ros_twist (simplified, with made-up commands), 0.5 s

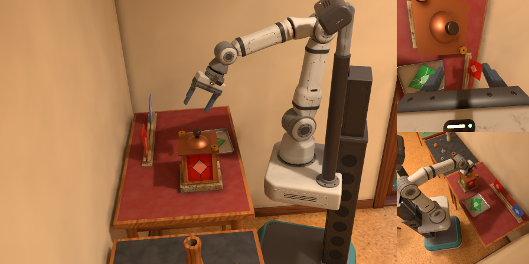R 422 214 290, 46 25 -85, 72 45 53, 80. Base. Camera -48 1533 997, 29 -81 -51, -95 -30 -6

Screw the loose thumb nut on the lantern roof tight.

twist: {linear: {x: 0.090, y: -0.156, z: 0.039}, angular: {x: 0.16, y: -0.43, z: -0.34}}
gripper: {position: 0.080}
cmd_vel: {linear: {x: 0.000, y: 0.000}, angular: {z: 0.000}}
